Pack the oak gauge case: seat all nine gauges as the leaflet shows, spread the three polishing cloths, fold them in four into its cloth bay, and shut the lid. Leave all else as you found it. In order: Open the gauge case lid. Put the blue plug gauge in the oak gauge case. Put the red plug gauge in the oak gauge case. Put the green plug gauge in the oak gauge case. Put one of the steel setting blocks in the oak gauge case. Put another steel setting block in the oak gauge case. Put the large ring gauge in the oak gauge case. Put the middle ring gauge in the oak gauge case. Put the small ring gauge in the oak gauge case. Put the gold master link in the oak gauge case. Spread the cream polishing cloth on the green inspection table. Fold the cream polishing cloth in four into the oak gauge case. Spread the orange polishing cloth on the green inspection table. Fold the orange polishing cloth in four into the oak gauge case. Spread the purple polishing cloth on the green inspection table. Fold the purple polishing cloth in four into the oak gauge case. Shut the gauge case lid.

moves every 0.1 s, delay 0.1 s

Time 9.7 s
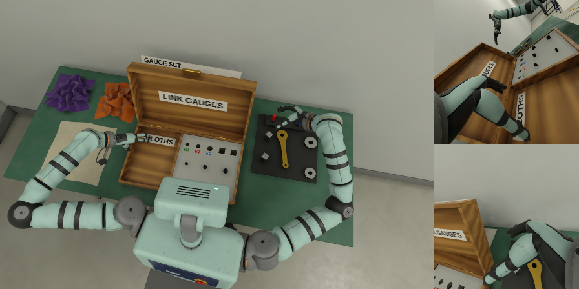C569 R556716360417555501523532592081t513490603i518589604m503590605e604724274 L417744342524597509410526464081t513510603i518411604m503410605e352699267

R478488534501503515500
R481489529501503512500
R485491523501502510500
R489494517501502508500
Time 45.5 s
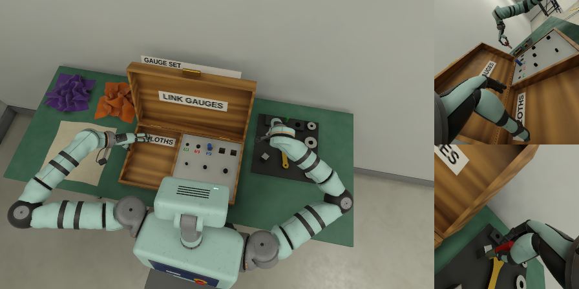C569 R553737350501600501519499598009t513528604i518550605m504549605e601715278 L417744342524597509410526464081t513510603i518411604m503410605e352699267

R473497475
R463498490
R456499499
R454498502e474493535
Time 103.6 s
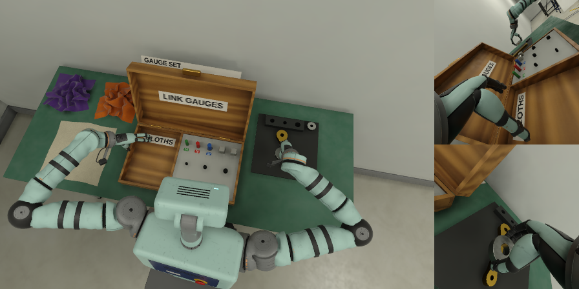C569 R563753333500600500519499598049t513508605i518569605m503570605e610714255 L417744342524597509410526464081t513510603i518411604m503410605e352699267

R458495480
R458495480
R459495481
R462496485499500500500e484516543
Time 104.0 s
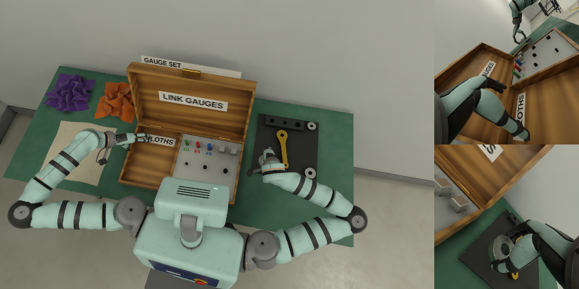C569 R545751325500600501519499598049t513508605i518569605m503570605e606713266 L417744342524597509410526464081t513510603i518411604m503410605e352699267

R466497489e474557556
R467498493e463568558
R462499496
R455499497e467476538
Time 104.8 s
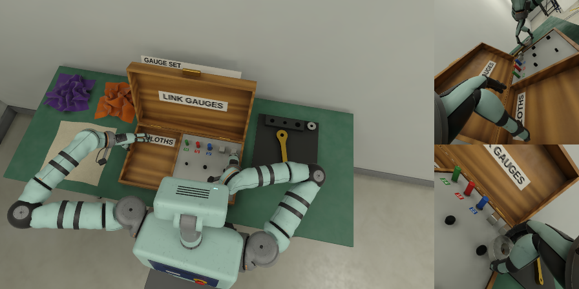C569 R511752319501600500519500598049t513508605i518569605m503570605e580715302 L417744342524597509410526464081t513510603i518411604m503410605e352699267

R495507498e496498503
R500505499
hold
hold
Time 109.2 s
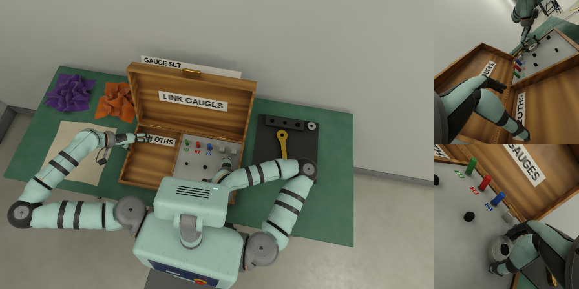C569 R507762319503600498519502598056t512505605i518573605m503573605e575716305 L417744342524597509410526464081t513510603i518411604m503410605e352699267

Rt500495500i500506500m500505500
Rt500498500i500503500
hold
R500498499t500501500
R500492499
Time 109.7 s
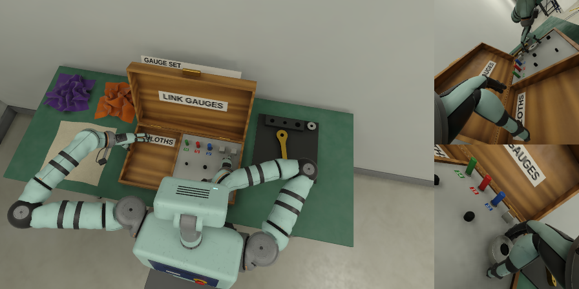C569 R507762319503600497519502598068t512499605i518579605m503578605e575716305 L417744342524597509410526464081t513510603i518411604m503410605e352699267

R501485499
R502479498
R506475498
R519479499e521496485
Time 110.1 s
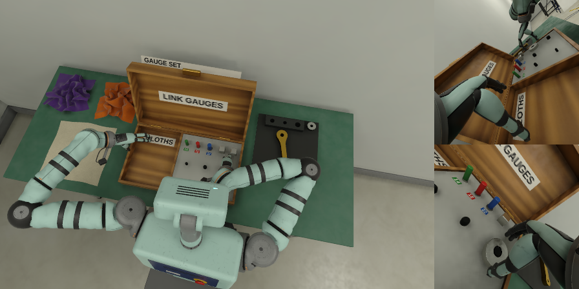C569 R507755318503600497519502598067t512500605i518579605m503578605e575711304 L417744342524597509410526464081t513510603i518411604m503410605e352699267

R531487499501500501500e533509477
R532494498e531513477
R526498498e524515482
R522499499e515540491
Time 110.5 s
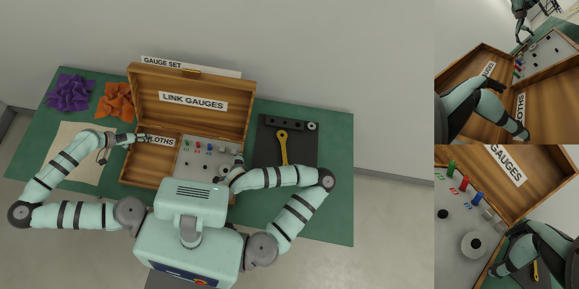C569 R519750318502600498519501598067t512500605i518579605m503578605e587711295 L417744341524597509410526464081t513510603i518411604m503410605e352699267

R522499499500501499500e504572499
R524498500e502565496
R515498501500500500500
R505499499
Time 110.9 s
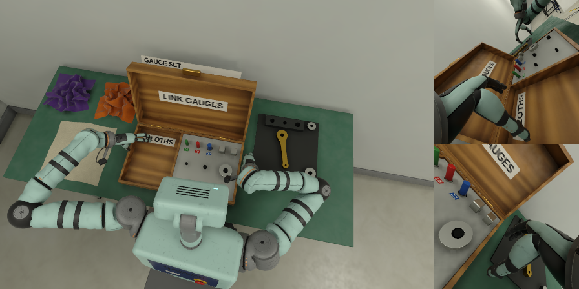C569 R528750319501600498519502598067t512500605i518579605m503578605e591734292 L417744342524597509410526464081t513510603i518411604m503410605e352699267

hold
hold
hold
R501501500
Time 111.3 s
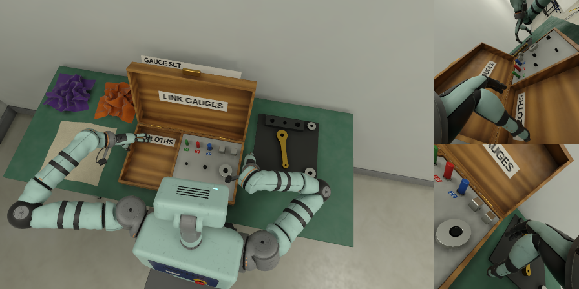C569 R529750319502600498520502598067t512500605i518579605m503578605e591735291 L417744342524597509410526464081t513510603i518411604m503410605e352699267

R502503500
R501503499
hold
hold
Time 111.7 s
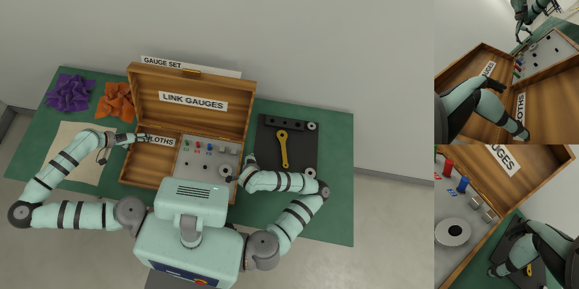C569 R529751319502600498520502598067t512500605i518579605m503578605e591737291 L417744342524597509410526464081t513510603i518411604m503410605e352699267

hold
Rt500504500i500495500m500495500
Rt500510500i500489500m500489500
Rt500511500i500489500m500488500
Rt500510500i500489500m500488500
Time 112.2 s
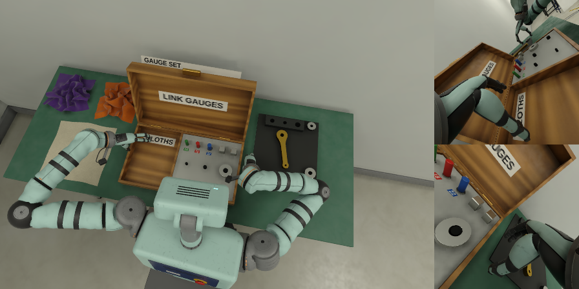C569 R529751319502600498520502598054t513505605i518572606m503572606e591737291 L417744342524597509410526464081t513510603i518411604m503410605e352699267

Rt500509500m500495500
Rt500508500i500495500m500494500
Rt500503500i500496500
Rt500503500
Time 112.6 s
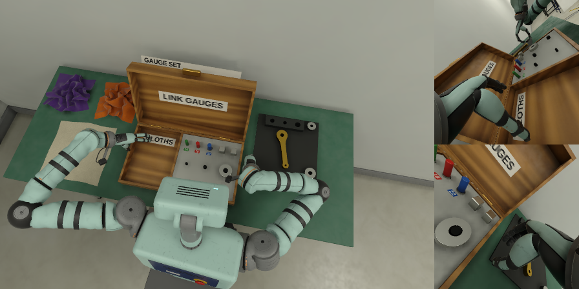C569 R529751319502600498520502598035t513516605i518563606m504563606e591737291 L417744342524597509410526464081t513510603i518411604m503410605e352699267

Rt500505499i500495499m500497499
Rt500502500i500499500m500500499
hold
Rt500499500m500501500
hold
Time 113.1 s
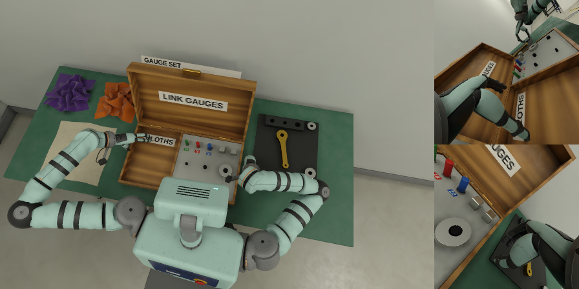C569 R529751319502600498520502598030t513518605i518560605m504561605e591737291 L417744342524597509410526464081t513510603i518411604m503410605e352699267

hold
R506498502t500494500i500505500m500505501
R512497506t500489500i500511500m500511500
R518497509t500484500i500516500m500516500
R523498513501500501500t500485500i500515500m500515500e507520485
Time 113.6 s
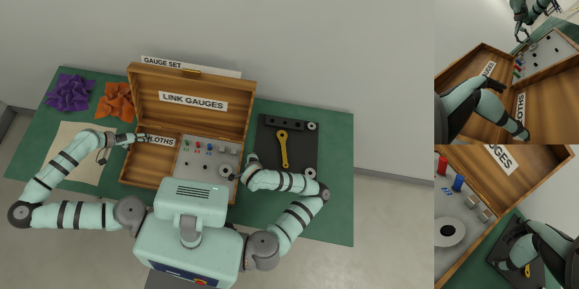C569 R532751321502600498519502598044t512512605i518567606m503568605e592739289 L417744342524597509410526464081t513510603i518411604m503410605e352699267

R529497517e506524483
R534497518502499500500e503527483
R537499511e504527480
R539501503501500500500e507523476
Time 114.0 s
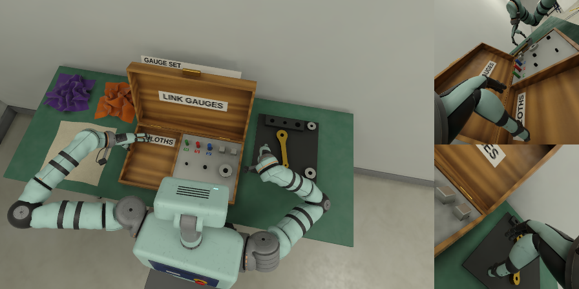C569 R545750329500600499518501598068t512499605i518580606m503580605e595749282 L417744342524597509410526464081t513510603i518411604m503410605e352699267

R540503496e510517470
R541505491e512513466
R541505489e511512465
R540505489e508511467
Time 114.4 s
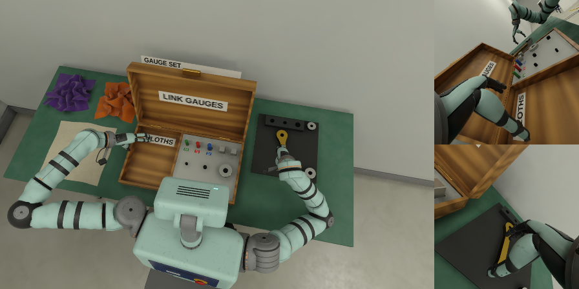C569 R563752327500600500519500598069t512499605i518580606m503580605e600757269 L417744342524597509410526464081t513510603i518411604m503410605e352699267

R540505489e506509468
R540505489e503511473
R500498499500500500500
hold
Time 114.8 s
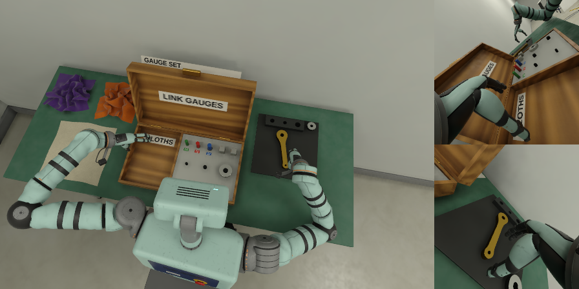C569 R573754324500600500519500598069t512499605i518580606m503580605e602760258 L417744341524597509410526464081t513510603i518411604m503410605e352699267

hold
hold
hold
hold
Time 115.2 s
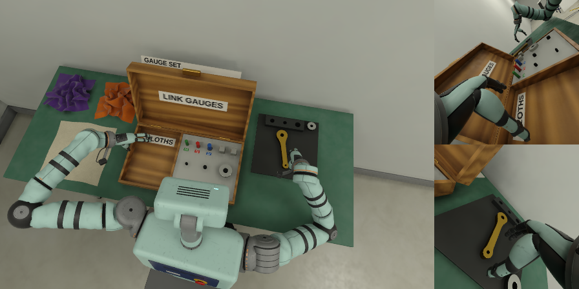C569 R574753324500600500519500598069t512499605i518580606m503580605e602760258 L417744342524597509410526464081t513510603i518411604m503410605e352699267

Re506491494
Re515475484
Re518464478
Re517458477
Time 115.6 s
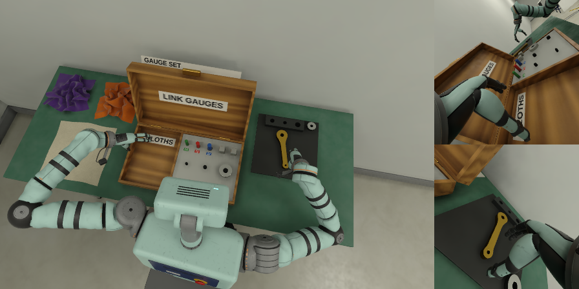C569 R574754324500600499519501598069t512499605i518580606m503580605e606754255 L417744342524597509410526464081t513510603i518411604m503410605e352699267

Re514454478
Re510452479
Re505450481
Re501451484
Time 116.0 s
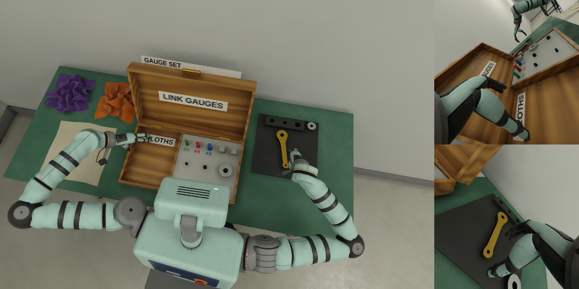C569 R574754324500600499519501598069t512499605i518580606m503580605e612734245 L417744342524597509410526464081t513510603i518411604m503410605e352699267

Re498460489
hold
Re499493499
hold
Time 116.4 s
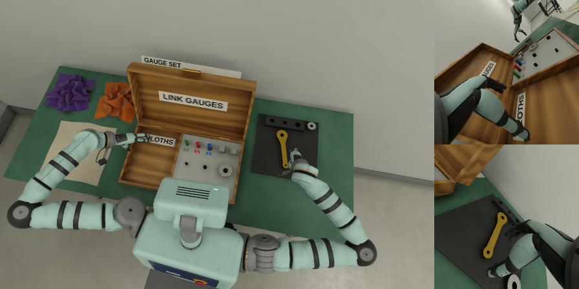C569 R574753324500600499519500598069t512499605i518580606m503580605e612717240 L417744342524597509410526464081t513510603i518411604m503410605e352699267

hold
hold
R505500498
R512501496
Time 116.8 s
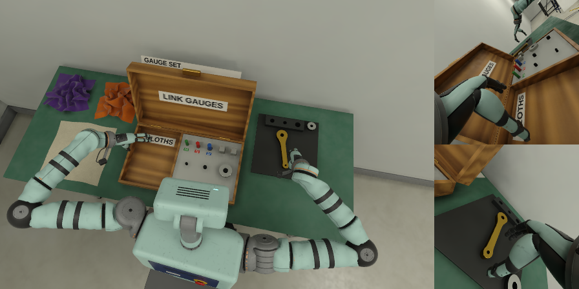C569 R574753324500600500519500598069t512499605i518580606m503580605e611717240 L417744342524597509410526464081t513510603i518411604m503410605e352698267

R518502494
R524502492
R530504491
R534505491
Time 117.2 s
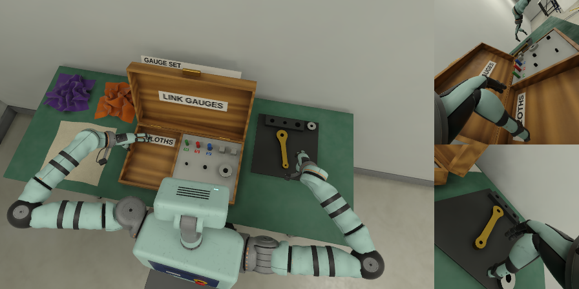C569 R583755322499600499519501598069t512499605i518580606m503580605e609708232 L417744342524597509410526464081t513510603i518411604m503410605e352698267

R534505491
R533506491501500500500
R524509493
R514510495
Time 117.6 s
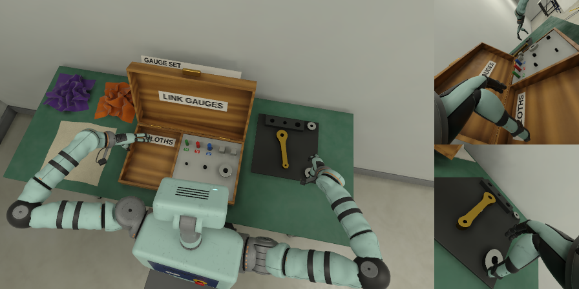C569 R598759319500600500518500598069t512499605i518580606m503580605e601689227 L417744342524597509410526464081t513510603i518411604m503410605e352698267

R506508497
R501505498
hold
hold
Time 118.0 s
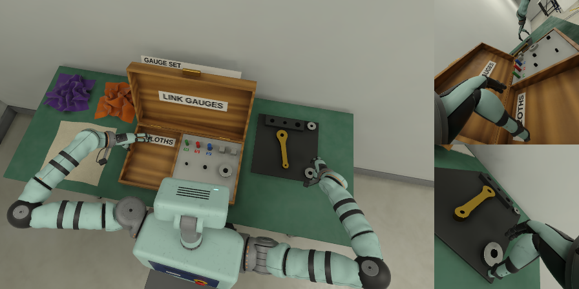C569 R600762318500600500519500598069t512499605i518580606m503580605e601690227 L417744342524597509410526464081t513510603i518411604m503410605e352698267

hold
R500499499
hold
R500501499
R500504499
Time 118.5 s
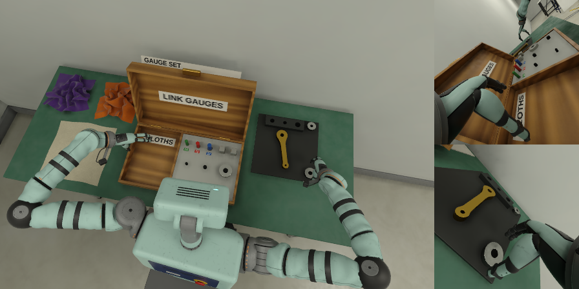C569 R600763318500600500519500598069t512499605i518580606m503580605e601690227 L417744342524597509410526464081t513510603i518411604m503410605e352698267

R500507499
R500511499
R500513499
R500512499
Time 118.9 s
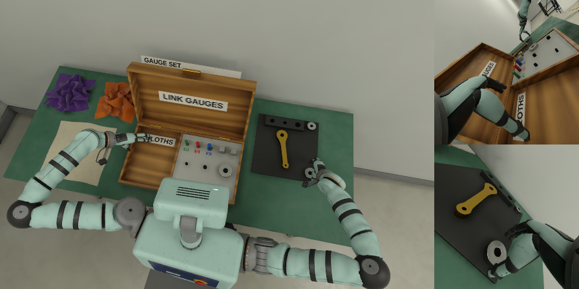C569 R600766318500600500518500598069t512499605i518580606m503580605e603693228 L417744342524597509410526464081t513510603i518411604m503410605e352698267

R500509499
R500505499
R499502499
R499500499
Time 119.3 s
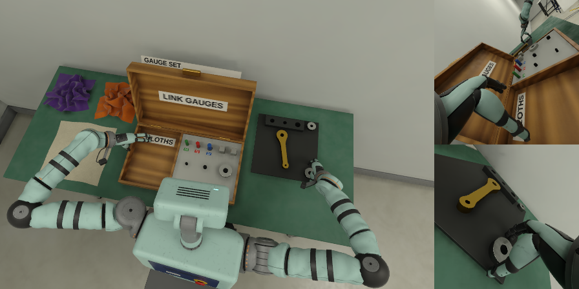C569 R600771318500600500519500598069t512499605i518580606m503580605e605696228 L417744342524597509410526464081t513510603i518411604m503410605e352698267

hold
hold
Rt500505500i500496500m500494500
Rt500511500i500490500m500489500
Rt500511500i500489500m500488500
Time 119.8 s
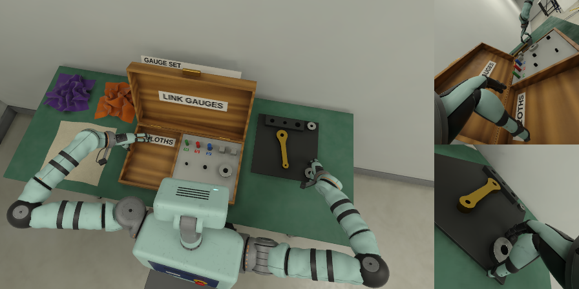C569 R600771318500600500519500598067t512500605i518579606m503579605e605697228 L417744342524597509410526464081t513510603i518411604m503410605e352698267

Rt500511500i500490500m500488500
Rt500498500i500489500m500489500
Rt501507500i500497500m500499500
Rt501517498i500492499m500499499
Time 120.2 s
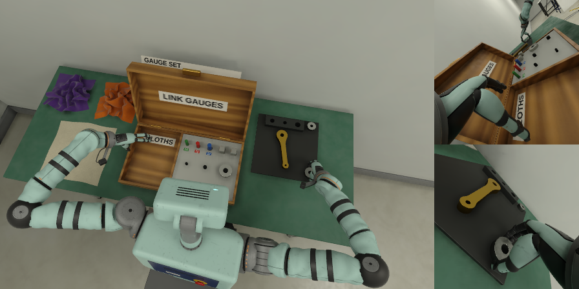C569 R600771318500600500519500598045t512509605i518567606m503566605e605697228 L417744341524597509410526464081t513510603i518411604m503410605e352698267

Rt502529494i500488497m500498498
Rt502525495m501495499
Rt502527493i499481496m501488498
Ri499480496
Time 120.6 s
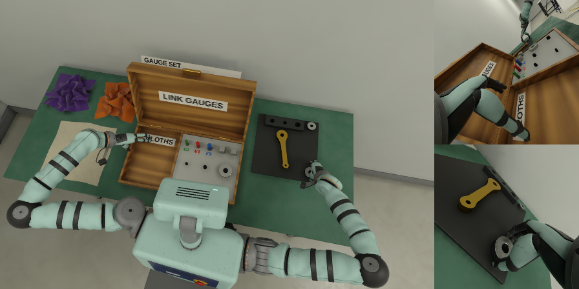C569 R600771318500600500519500598042t513513604i518567605m503567605e605697228 L417744341524597509410526464081t513510603i518411604m503410605e352698267

Rm500487497
Rt502527493
R500498499
R500495499
R500490499
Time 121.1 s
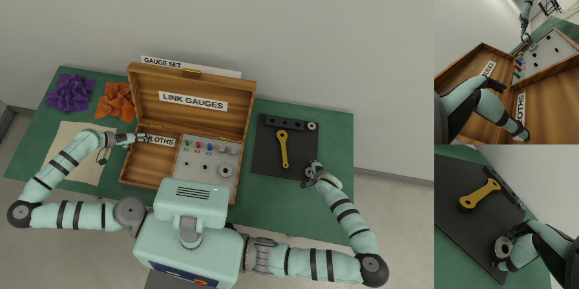C569 R600771319500600500519500598041t512512605i518566605m503566605e605697228 L417744342524597509410526464081t513510603i518411604m503410605e352698267

R500485498
R498483498
R495483499
R492481500
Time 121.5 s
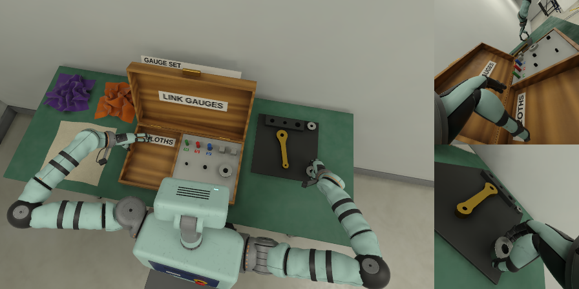C569 R600765318500600500519500598041t512512605i518566605m503565605e603693228 L417744342524597509410526464081t513510603i518411604m503410605e352698267

R489477501
R480477503
R467483505
R459489507
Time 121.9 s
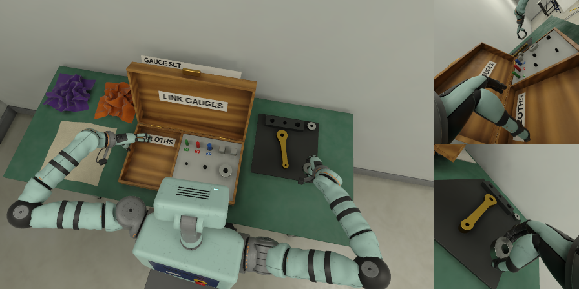C569 R592757320500600500519500598041t512512605i518566605m503565605e601690227 L417744342524597509410526464081t513510603i518411604m503410605e352698267

R458492507
R460492507
R454491510
R453492510
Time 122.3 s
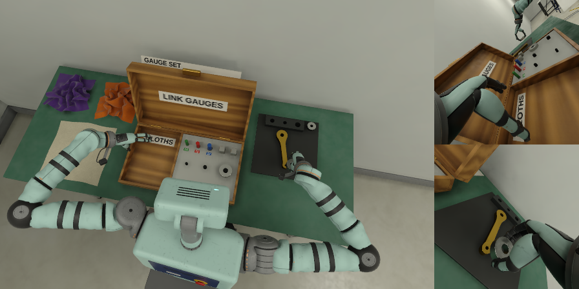C569 R574754324500600500519500598041t512512605i518566605m503565605e611715236 L417744342524597509410525464081t513510603i518411604m503410605e352698267

R453492509
R454492509
R455492508
R455493506
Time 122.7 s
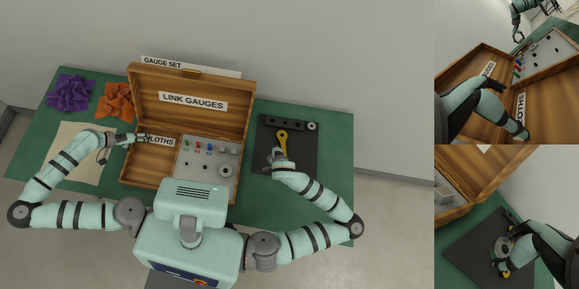C569 R553751328500600500519500598041t512512605i518566605m503565605e609724259 L417744342524597509410526464081t513510603i518411604m503410605e352698267

R455495503e478498549
R455496500
R455497497
R454497495
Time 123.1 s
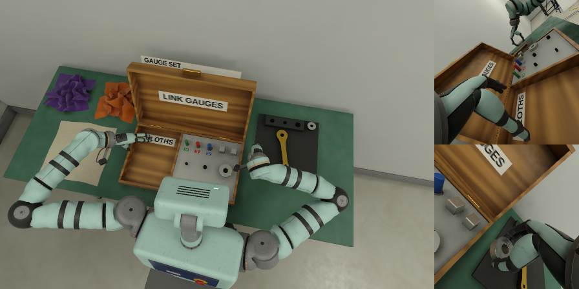C569 R533750330500600500519500598041t512512605i518566605m503565605e600722281 L417744342524597509410525464081t513510603i518411604m503410605e352699267

R454497495
R455497495e463486534
R455498495e461487531
R455498495e457487528
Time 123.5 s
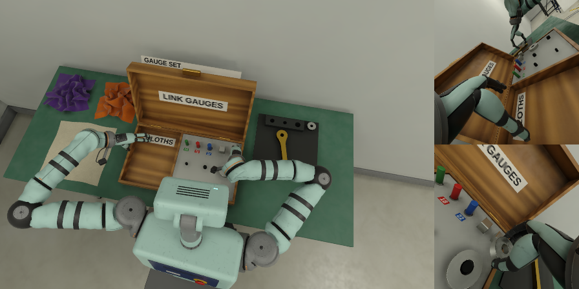C569 R513750328501600500519500598041t512512605i518565605m503565605e585714297 L417744342524597509410526464081t513510603i518411604m503410605e352699267

R455498494
R456500491
R458503488
R466507489e463497512
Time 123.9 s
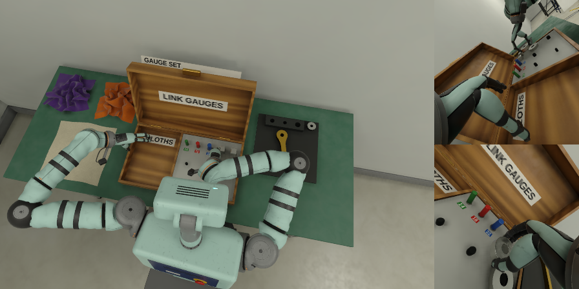C569 R493751325501600500519500598041t512512605i518566605m503565605e565706308 L417744342524597509410526464081t513510603i518411604m503410605e352699267

R479510492e477508509
R491510495
R498508498
R501504499
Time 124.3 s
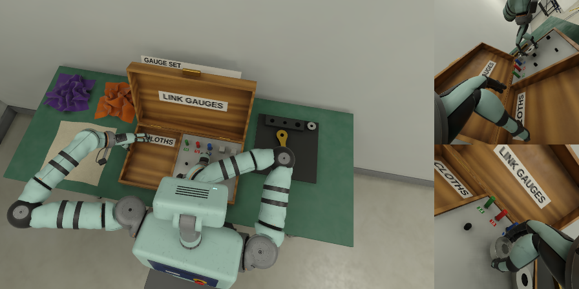C569 R484756323500600500519500598041t512512605i518565605m503565605e553706312 L417744342524597509410526464081t513510603i518411604m503410605e352699267

hold
hold
hold
hold
hold
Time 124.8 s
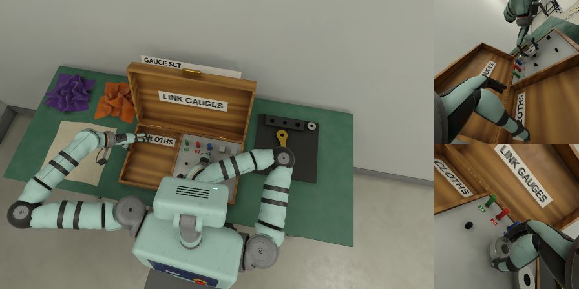C569 R484757323500600500519500598041t512512605i518565605m503565605e553707312 L417744342524597509410526464081t513510603i518411604m503410605e352699267

hold
R501499498499500500500
R501499498499500499500
R501499499499500499500
R500500499498500499500
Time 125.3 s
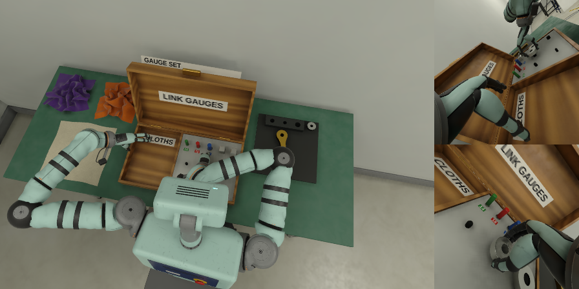C569 R484757323501600499518501598041t512512605i518565605m503565605e553707312 L417744342524597509410526464081t513510603i518411604m503410605e352699267

R500501499
R501501499
R501502498500500500500
R501503498
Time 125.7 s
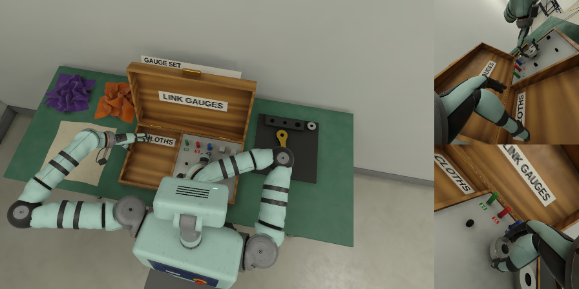C569 R484758323502600497519502598041t512512605i518566605m503565605e553708313 L417744342524597509410526464081t513510603i518411604m503410605e352699267

R501503499
R501502499
R500500498
R500499498
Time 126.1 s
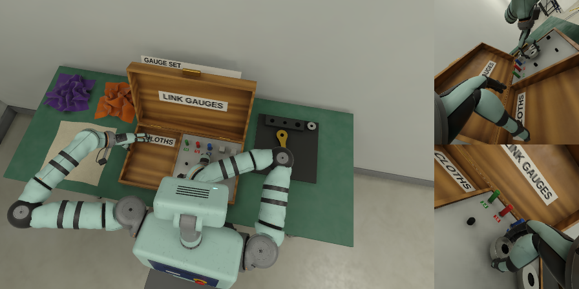C569 R485760323502600497519503598041t512512605i518566605m503565605e553709313 L417744342524597509410526464081t513510603i518411604m503410605e352699267

hold
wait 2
R501499498
R501500498
R500501499
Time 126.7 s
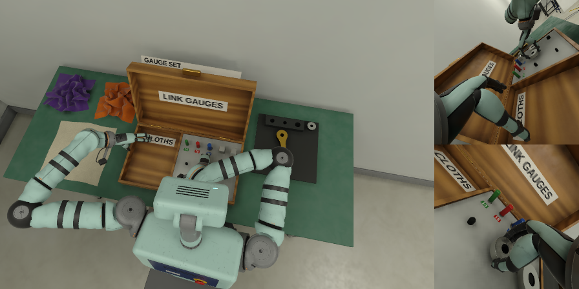C569 R485761323502600497519502598041t512512605i518566605m503565605e553709313 L417744342524597509410526464081t513510603i518411604m503410605e352699267

R500501499
R501500498
R501499498
hold
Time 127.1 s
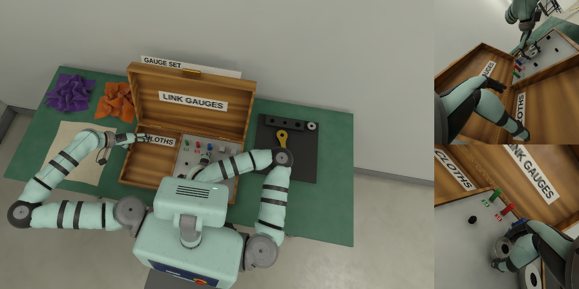C569 R485762323502600497519502598041t512512605i518566605m503565605e553710313 L417744342524597509410526464081t513510603i518411604m503410605e352699267

hold
Rt501515498i499491499m501495499
Rt500499500i500499500m500499500
Ri500501500m500501500
Rt500499500i500501500m500501500
Rt500499500i500502500m500502500
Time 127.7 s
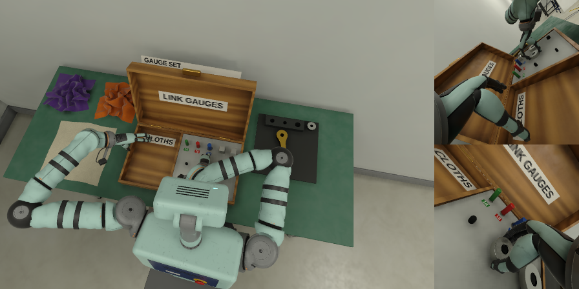C569 R485762323502600497519502598045t512510605i518567605m503567605e553710313 L417744342524597509410526464081t513510603i518411604m503410605e352699267

Rt500498500i500503500m500503500
Rt500492500i500509500m500509500
Rt500493500i500507500m500507500
Rt500496500i500504500m500504500
hold
